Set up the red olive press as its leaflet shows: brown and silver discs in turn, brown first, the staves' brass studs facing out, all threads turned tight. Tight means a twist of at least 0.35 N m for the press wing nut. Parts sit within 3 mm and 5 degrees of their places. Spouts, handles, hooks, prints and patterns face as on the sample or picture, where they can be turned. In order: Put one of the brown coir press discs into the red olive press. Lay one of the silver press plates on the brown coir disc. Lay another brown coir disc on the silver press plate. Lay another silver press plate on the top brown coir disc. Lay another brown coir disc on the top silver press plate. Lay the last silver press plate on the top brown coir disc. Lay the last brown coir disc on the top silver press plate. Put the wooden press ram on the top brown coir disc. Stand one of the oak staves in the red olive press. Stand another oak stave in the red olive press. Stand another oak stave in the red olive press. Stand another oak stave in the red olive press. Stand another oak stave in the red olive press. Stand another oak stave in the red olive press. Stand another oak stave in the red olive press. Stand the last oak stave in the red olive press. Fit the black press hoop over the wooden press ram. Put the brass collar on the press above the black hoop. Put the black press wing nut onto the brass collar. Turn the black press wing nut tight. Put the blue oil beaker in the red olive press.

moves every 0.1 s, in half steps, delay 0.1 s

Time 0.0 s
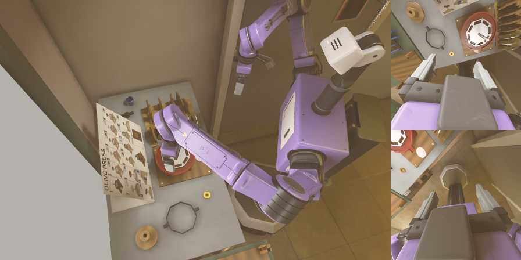C559 R549686410500600500524500597094e603639473 L486692332500600500524500597094e554645283

hold
R500494500 L500494500
R500482500e500482500 L500480500e500482500
R500462500e500464500 L500462500e500464500
R500444500e502448499 L500444500e501448502
R502436499e502442496 L502436499e502442503
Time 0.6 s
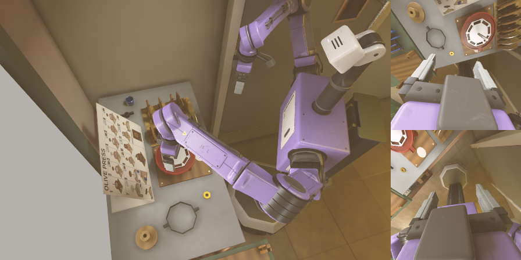C559 R548684410500600500524500597094e603637473 L486689332500600500524500597094e554642283

R502438499e503444498 L502438499e502444503
R500444500e502446499 L501444502e501446502
R500450500e500448500 L500450500e500448500
R500458500e498450504 L498458501e498450497
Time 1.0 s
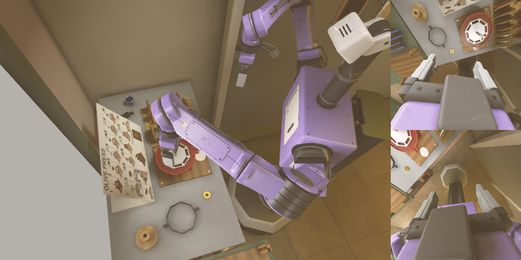C559 R549673410500600500524500597094e603627473 L486679332500600500524500597094e554633283

R500472500e496462505 L500472500e497462495
hold
hold
hold
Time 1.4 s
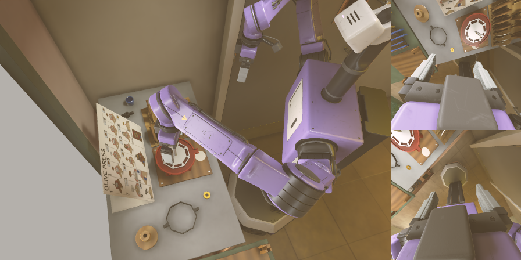C559 R549668410500600500524500597094e603620473 L486673332500600500524500597094e553626283

hold
hold
R506500487
R514500470
R525502439
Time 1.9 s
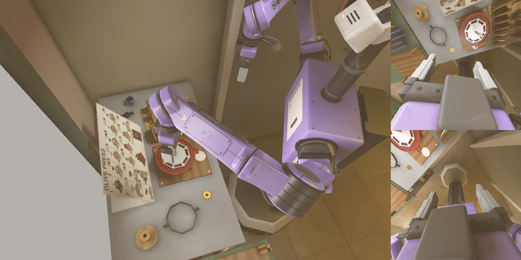C559 R549668410500600500524500597094e603620473 L486673332500600500524500597094e553626283

R535504414
R542506395e486472440
R547506387e483472432
R547506387e484474430
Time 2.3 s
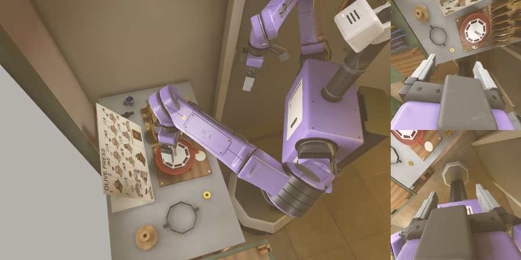C559 R554668397500600500524500597094e602616466 L486673332500600500524500597094e554626283

R546504393e487474428
R537504413
R527502438
R515502464
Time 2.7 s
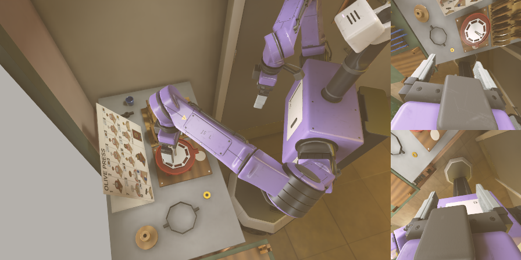C559 R561669379500600501524499597094e599612454 L486673332500600500524500597094e554626283

hold
hold
hold
hold
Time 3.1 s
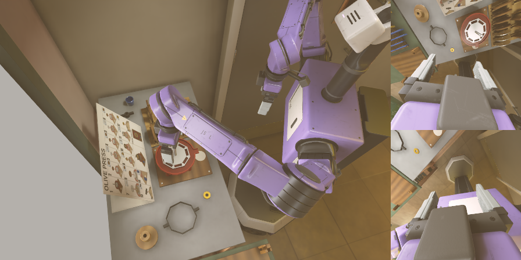C559 R563670375500600500524500597094e599611450 L486673332500600500524500597094e553626283

hold
B499500497
B498500487
B495500472
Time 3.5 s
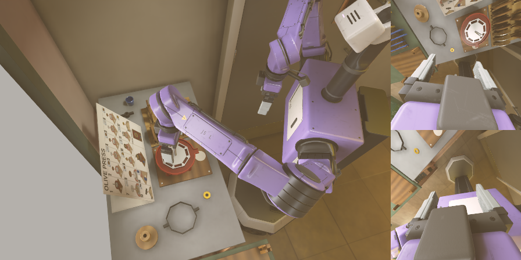C559 R563670375500600500524500597094e599611450 L486673332500600500524500597094e553626283

L500498504 B492500456
L502498506 B489501443
R503498505 B488501433
L503498505 B486501426
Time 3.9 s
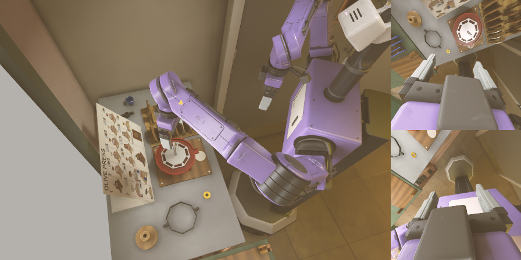C559 R566670381500600500535500594094e611611452 L485674347500600500535500594094e547626291

B486501423
B485501421
R502500499 B486501424
B487501429
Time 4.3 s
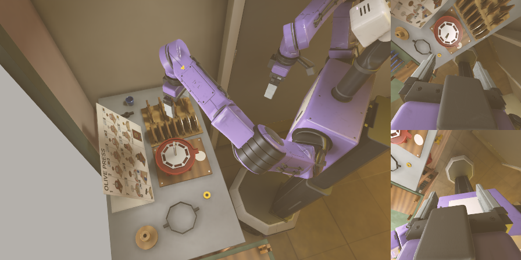C559 R576669392500600500554500584094e635611452 L490673377500600500554500584094e538626308

B489501438
L499500498 B490501450
B493500464
L497502495 B496500479
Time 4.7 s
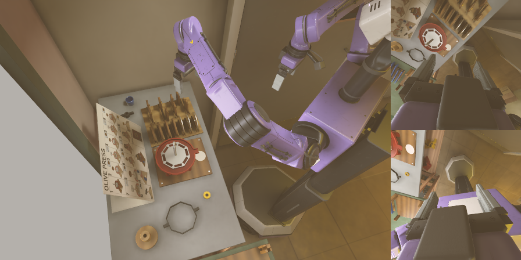C559 R586670400500600500568500573094e654611448 L498673400500600500568500573094e533626324

hold
R496500498 L495502496
hold
hold
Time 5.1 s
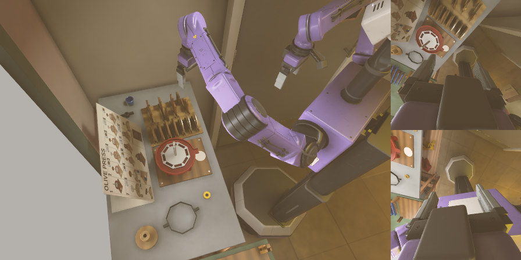C559 R588670401500600500571500570094e658611447 L500673404500600500571500570094e532626327

hold
hold
hold
hold
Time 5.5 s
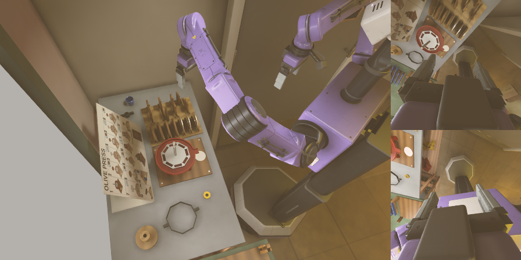C559 R588669401500600500571500571094e658611447 L500673404500600500571500571094e532626327

L488514500500506500500
L478530502500514500500
L460560504500526500500
L447586505500534500460
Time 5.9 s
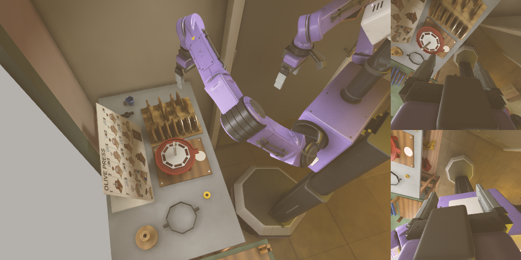C559 R588669401500600500571500571094e658611447 L499675404500600500573500569094e531627327

L439608505500538500460e454558510
L440620502500536500460e454564510
L447626503500534500500e459564510
L454630503501528502500e463562509
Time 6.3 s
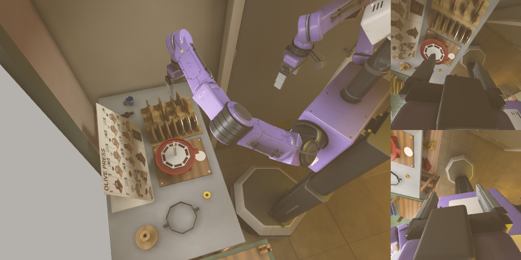C559 R588670401500600500571500571094e658611447 L488694405501600500586500550094e523638329

L463630502501524502500e467560511
L469632503501520502460e473556513
L475634502500516500475e475558516
L481636503501514502500e477556517
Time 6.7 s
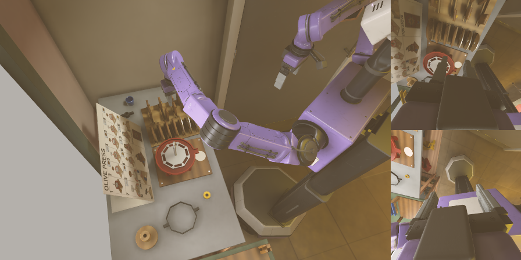C559 R588669401500600500571500571094e658611447 L482713405500600500592500539039e519645331

L487634501e480556517
L491628501501506502500e484552520
L496606500e488544519
L498578501
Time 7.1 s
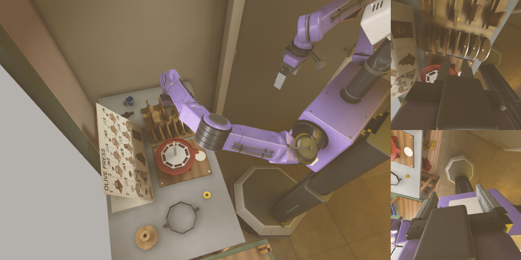C559 R588670401500600500571500571094e658611447 L479736406500600499594500533029e515655335

L500544500
hold
hold
hold
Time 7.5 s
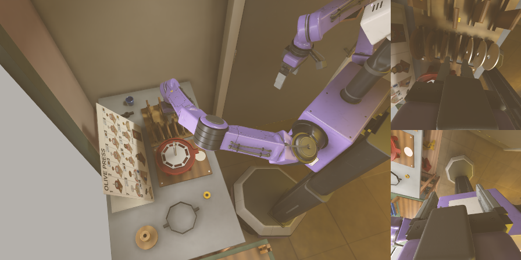C559 R588669401500600500571500571094e658611447 L479746406500600500595500532029e514659337

hold
hold
L499518503
L499534503500502500500
L499548503
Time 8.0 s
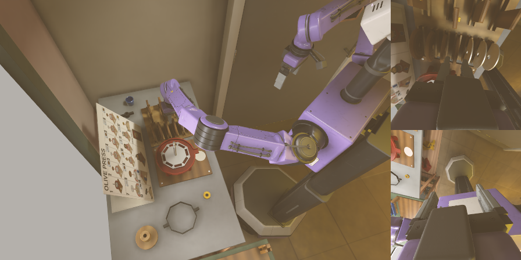C559 R588669401500600500571500571094e658611447 L479746406500600500595500532029e514659337

L500548500
L500534500
hold
hold
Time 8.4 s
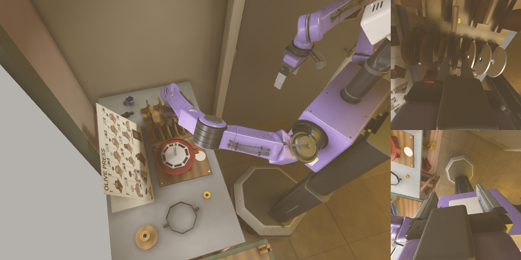C559 R588670401500600500571500571094e658611447 L479754406500600500595500532029e514662339

L500500500500500500471
hold
L500500500
hold
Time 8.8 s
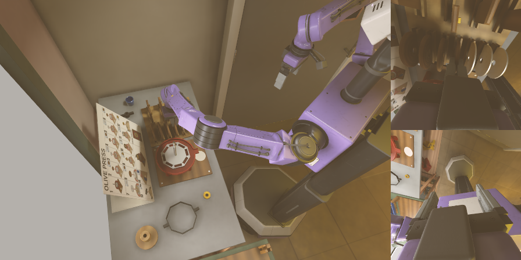C559 R588669401500600500571500571094e658611447 L479755406500600500595500532007e514663339

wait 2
L500482500
L500462500
L499424498501500502500e504470476
L499398491499500506500e507456467
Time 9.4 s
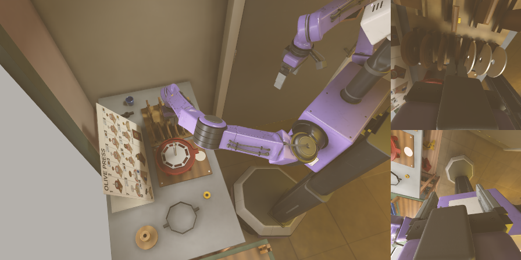C559 R588670401500600500571500571094e658611447 L479753406500600500595500532007e514661339

L498388475495500518500e513442454
L496394460490500530500e518436451
L496414448487502539500e521442447
L494430445486502542500
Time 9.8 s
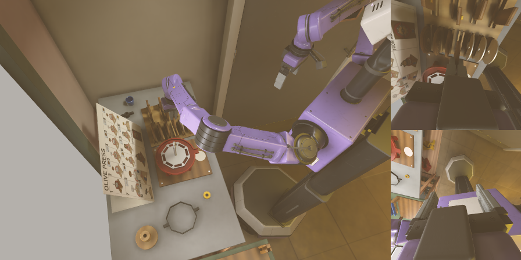C559 R588670401500600500571500571094e658611447 L479736403492600498595508531007e516653332

L494444442486502545500
L492452443486500545500
L494458442486500545500
L494462442486500545500
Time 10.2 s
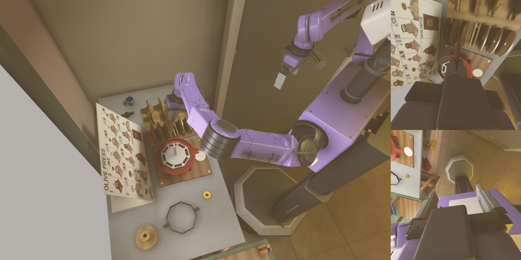C559 R588669401500600500571500571094e658611447 L478725393467594491589534529007e520645323

L496464441486502545500e518476465
L497466443486502545500e517480470
L498466444486502545500e517482475
L499464446486502545500e519480481
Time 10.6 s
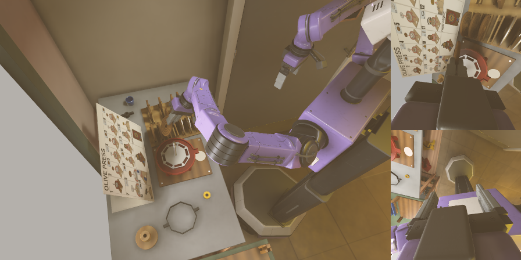C559 R588669401500600500571500571094e658611447 L477718382441579484576561524007e524640315

L500464448486500545500e518478487
L504462450486500545500e517474494
L509464451486500545500e518472503
L514464455486502545500e519470512
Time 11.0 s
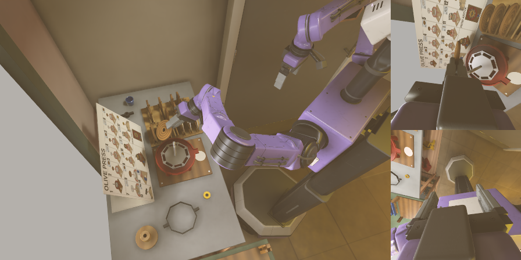C559 R588669401500600500571500571094e658611447 L477713374425563479560578519007e526637313

L519466459486502545500e518468524
L525468465486500545500e518464543
L534474471486500545500e516462570
L544488479486500545500e513466599
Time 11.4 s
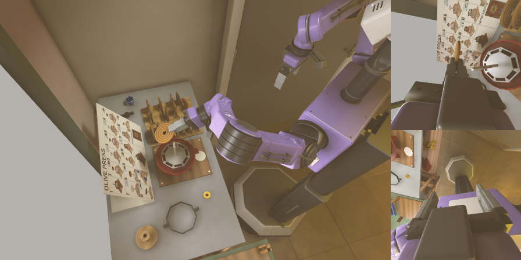C559 R588669401500600500571500571094e658611447 L479707367411539476538592511007e529632316

L545520486487502539500e501488632
L540556492490502532500e490518653
L526570496494502520500e485536633
L513564499e485542592
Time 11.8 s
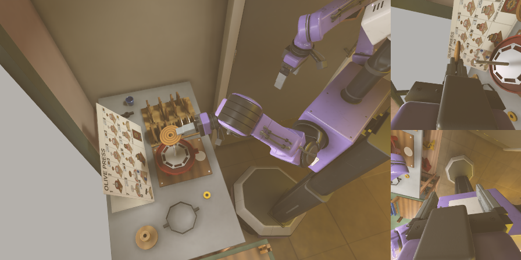C559 R588669401500600500571500571094e658611447 L487708364405515475515599503007e530629335

L504540500e489528542
hold
hold
hold
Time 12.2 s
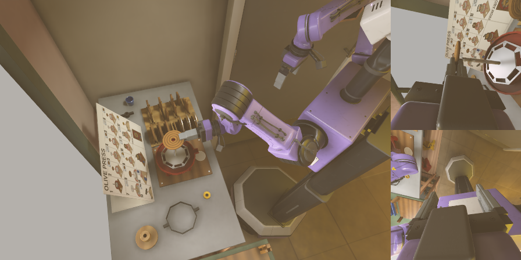C559 R588670401500600500571500571094e658611447 L488717364404511475510599502007e528634347

L500500500
hold
L500506500
L502516499
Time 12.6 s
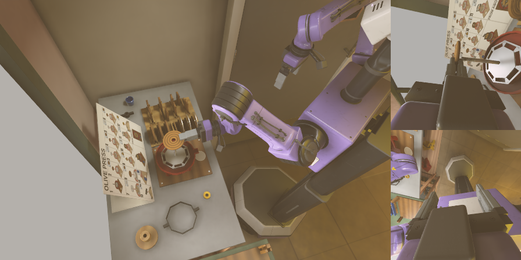C559 R588669401500600500571500571094e658611447 L488717364404511475511599502007e528634347

L502530499501498502500
L500540500
L500560500501500497500e480546529
L500584500502500489500e472562520
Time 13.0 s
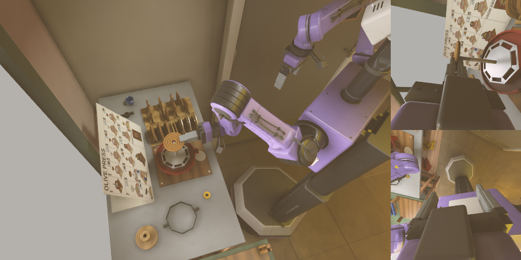C559 R588669401500600500571500571094e658611447 L488721364404510474510599503007e527637351

L500604500505500485500e465576515
L499614498505500482500e466582514
L499604498505500485500e473574513
L500580500502502489500e482558509
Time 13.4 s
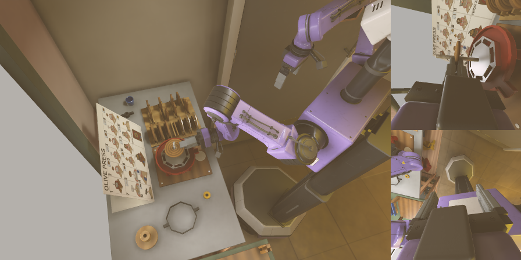C559 R588669401500600500571500571094e658611447 L488737364405517474516599505007e522649355

L500550500e490538506
hold
hold
hold
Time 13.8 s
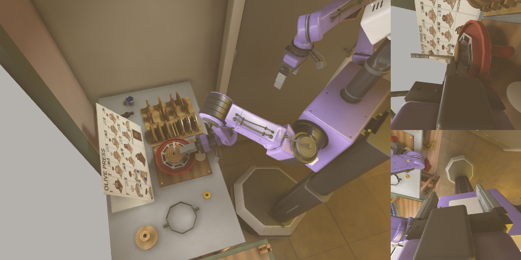C559 R588669401500600500571500571094e658611447 L488747364406522475521598506007e520657357

hold
hold
L500500500500500500510
L500500500500500500505
hold
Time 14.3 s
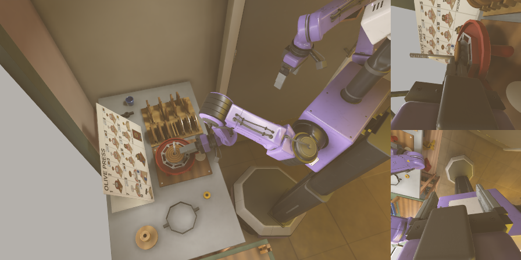C559 R588669401500600500571500571094e658611447 L488748364406522475521598506016e520657357

hold
L507500503
L517500504
L528500506
L533498507
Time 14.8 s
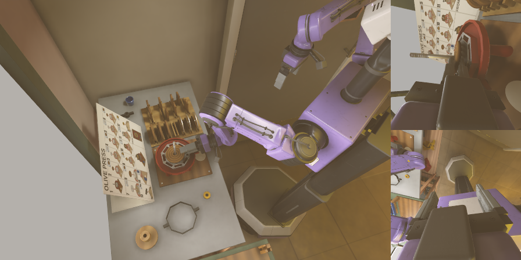C559 R588669401500600500571500571094e658611447 L489748364406522475521598506012e520657357

L529498508
L520498506
L514494503
L514482503e503486498
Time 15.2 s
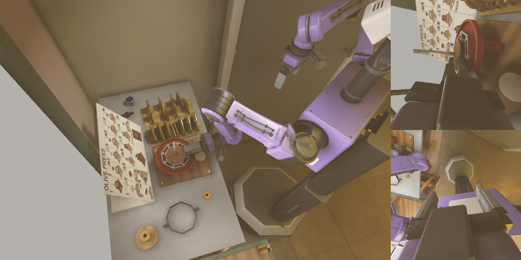C559 R588669401500600500571500571094e658611447 L494747365406522475521598506012e522657361

L514468503e505472492
L514456503e508464486
L509460504
L506474501
